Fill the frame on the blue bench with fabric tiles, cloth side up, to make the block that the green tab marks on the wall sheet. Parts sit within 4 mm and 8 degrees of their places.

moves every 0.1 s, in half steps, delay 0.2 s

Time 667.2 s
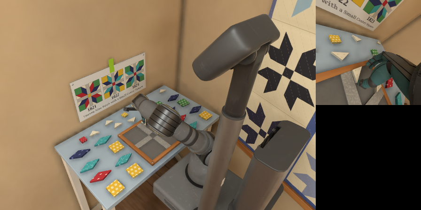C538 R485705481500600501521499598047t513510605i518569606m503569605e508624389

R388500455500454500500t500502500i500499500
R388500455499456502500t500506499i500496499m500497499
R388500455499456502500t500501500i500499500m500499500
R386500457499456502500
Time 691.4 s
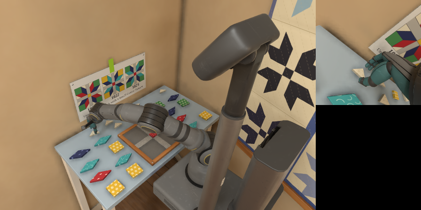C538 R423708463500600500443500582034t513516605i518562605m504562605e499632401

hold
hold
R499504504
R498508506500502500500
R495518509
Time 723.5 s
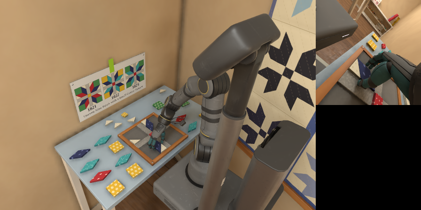C538 R504711442500600500427500431046t512510605i518568606m503568605e549607418

R500454500
R499458502
R502470501
R502484501
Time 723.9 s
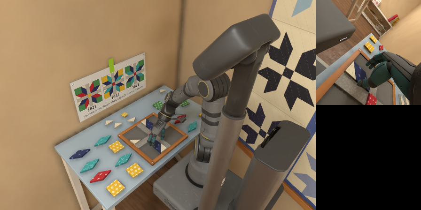C538 R504705442500600500427500431045t512510605i518568606m503568605e548606412

hold
R499498502
hold
hold
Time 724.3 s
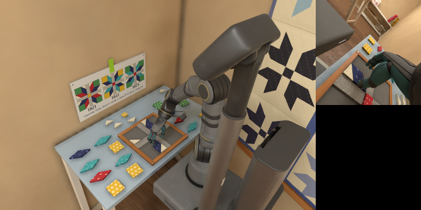C538 R504702442500600500427500431045t512510605i518568606m503568605e548606408

hold
B499501500
B493506500
B482516500
B470526501
B463533501
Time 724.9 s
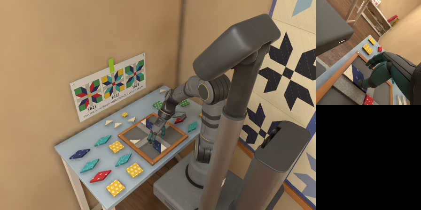C538 R504702440500600500427500431045t512510605i518568606m503568605e548606407

B462534501
B467530501
B476522500
B488511500
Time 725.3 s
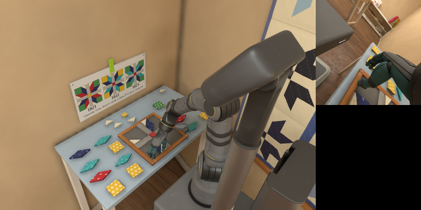C538 R505702419500600500428500431045t512510605i518568606m503568605e549606388

hold
hold
hold
hold
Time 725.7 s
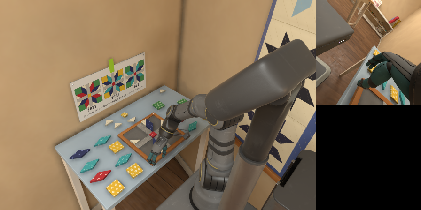C538 R505702413500600500428500431045t512510605i518568606m503568605e549606380

hold
hold
R495500512500502500500
R490500523500506500500
R479502548500512500500
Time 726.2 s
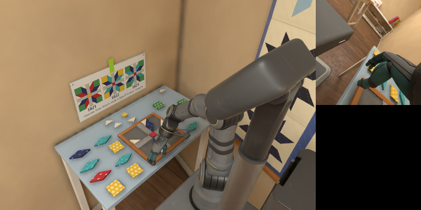C538 R505702413500600500428500431045t512510605i518568606m503568605e549606380

R469502569500516500500
R458504591500522500500
R453504605500524500500
R449504612500526500500
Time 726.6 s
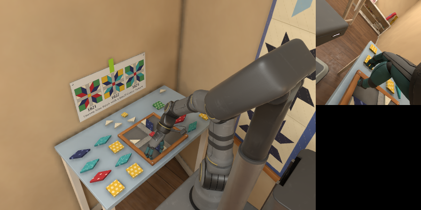C538 R501702422501600500423500437045t512510605i518568606m503568605e550607387

R448504614502528501500
R448504614502528501500
R449504615502528501500
R448504614502528501500
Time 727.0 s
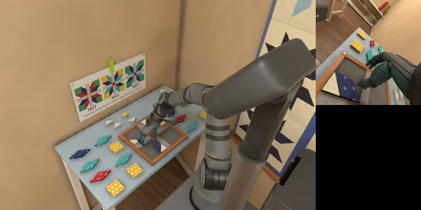C538 R492703442501600499413500450045t512510605i518568606m503568605e550612403

R448504614502528501500
R448504614502528501500
R448504614502528501500
R449506612503528500500
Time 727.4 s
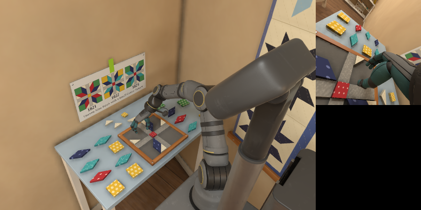C538 R483704462500600499406500465045t512510605i518568606m503568605e547621416

R450508608503526500500
R456512592503522500500
R467516574502518501500
R478518550502514501500
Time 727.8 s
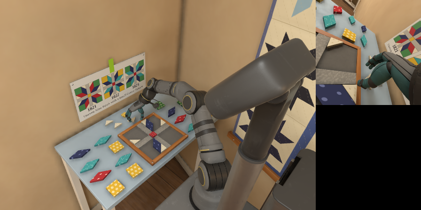C538 R474706482501600499402501481045t512510605i518568606m503568605e539634426

R486518528
R494512510
hold
hold
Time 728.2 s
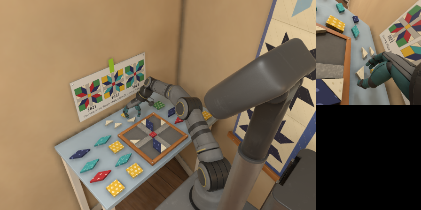C538 R470709490501600499401500489045t512510605i518568606m503568605e534645430

hold
R497502497
R495508493
R494518489502502501500
R494524489
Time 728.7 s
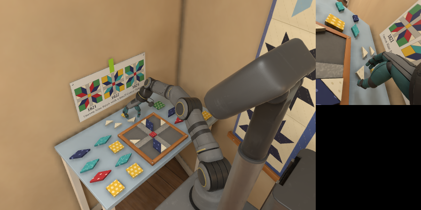C538 R470710490500600500401500489045t512510605i518568606m503568605e534646431

R495522493
R497518497
R498510499
hold
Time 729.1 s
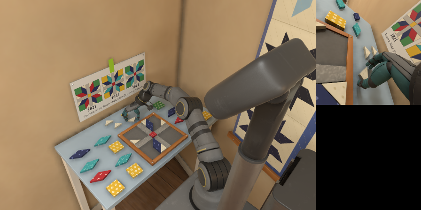C538 R469714489500600500401500490045t512510605i518568606m503568605e534645430

hold
Rt500503500i500498500m500497500
Rt500508500i500492500m500491500
Rt500512500i500488500m500488500
Rt500512500i500486500m500487500
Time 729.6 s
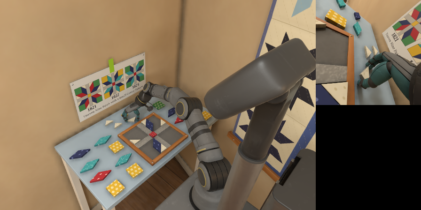C538 R469715489500600500401500490043t512511605i518567606m503566605e534645430

Rt500512499i500487499m500488499
Rt500498499i500491499m500500499
Rt500505498i500496498m501497498
Rt501511497i499497498m501496498
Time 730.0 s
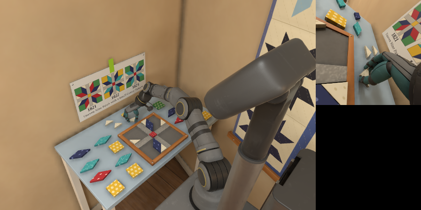C538 R468714489500600500401500490023t513519605i518554606m503556607e534645430

hold
Rt501509499
hold
hold
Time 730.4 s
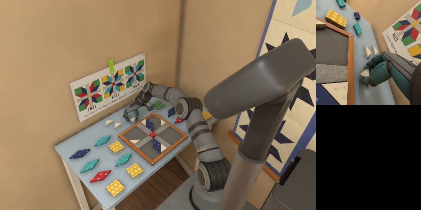C538 R469715489500600500401500490023t513520604i518553605m503557606e534645430

hold
R500490500
R501478498
R514460491500506500500
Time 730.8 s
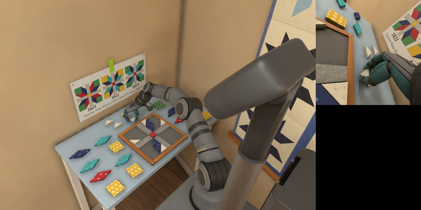C538 R469714489500600500401500490023t513519605i518553605m503557606e534645430

R528448477500512500500
R554454457500520500500
R574472437498526499500
R589488426498532499500t500509498i500496499
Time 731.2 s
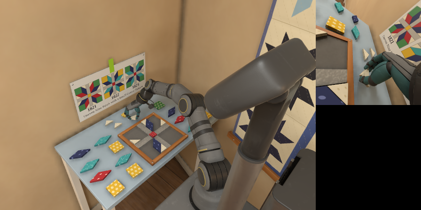C538 R471708486500600501400500494023t513520605i518553605m503557606e536639428

R593496422498534499500t500510498i500495499m501494498
R595500421498534499500
R595502421498534499500t501510498
R594502423498534499500
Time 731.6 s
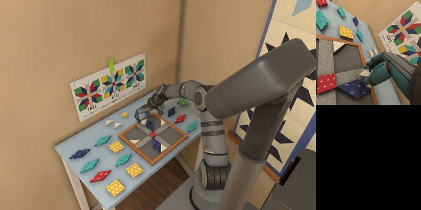C538 R487705473500600501401500514023t513520605i518553605m503557606e547621416

R591500423498534499500
R590500425497534500500
R586502429497532500500
R572506439498528499500
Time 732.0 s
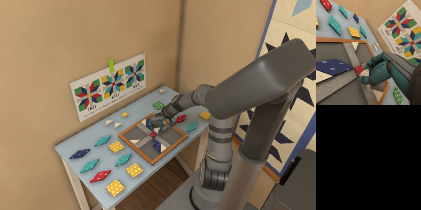C538 R504705459500600501406500535022t513520605i518553605m503557606e553610399

R559508451498522499500
R539510468498514499500
R524510481500508500500
R509508492500504500500
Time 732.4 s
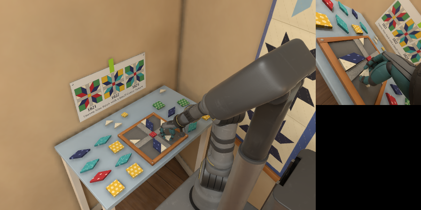C538 R516706448500600501413500550022t513520605i518553605m503557606e552606383

hold
hold
hold
R500502503
R502504504497504500500
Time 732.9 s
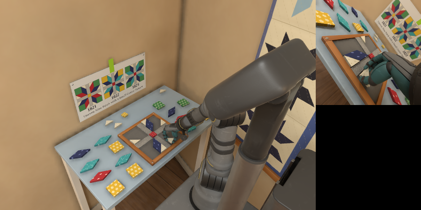C538 R518707446500600501415500552022t513520605i518553605m503557606e551606380

R503508505
R502508504500504500500
R500510503
R499510502
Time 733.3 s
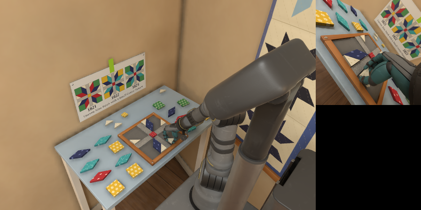C538 R519708447500600499416501554022t513520605i518553605m503557606e552606381

R500510500
R500508500
R500506500
R499506502
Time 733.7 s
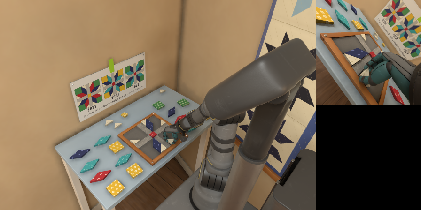C538 R519710447500600500416500554022t513520605i518553605m503557606e552606383

R499506502
R499506502
Rt501505499i499498500m500497499
R498504499t500499500i500499500m500499500
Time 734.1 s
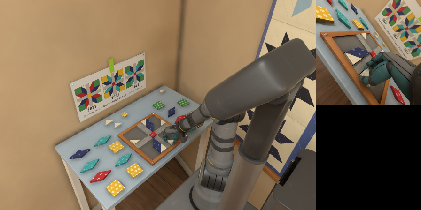C538 R519711447500600500416500554022t513520605i518553605m503557606e552606384

Ri500501500m500501500
Rt500498500i500502500m500502500
Rt500498500i500503500m500503500
Rt500497500i500504500m500503500
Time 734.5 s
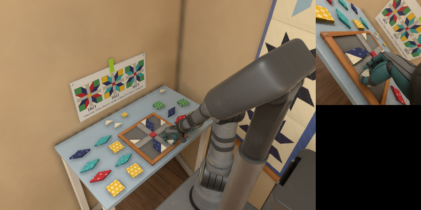C538 R519712447500600500416500554025t513518605i518553605m503558606e553606384

R500502503t500491500i500514500m501508499
Rt500490500i499515500m501508499
Ri499514499m501505499
Rt500495500i499510499m500501500
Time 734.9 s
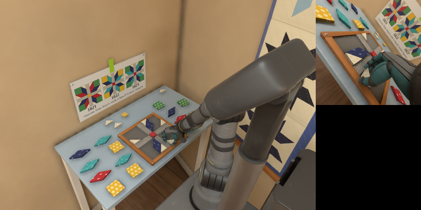C538 R519712447500600500416500554035t513514605i518560605m503564606e553606384

Rt500502500m500499500
R500500500t500504500i500502500
Rt500506500i500498501
Rt500509499i500493500m500498499
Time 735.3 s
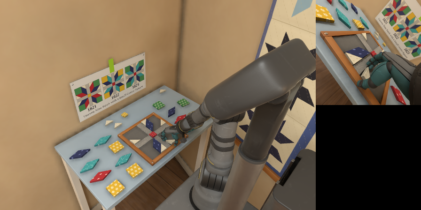C538 R519712447500600500416500554048t513509605i517572604m504566605e553606385

R497498503i500493500
R495498503t501508499i500494500m500498500
R493498505t500498501i500499501m500501501
R493498505t500496501
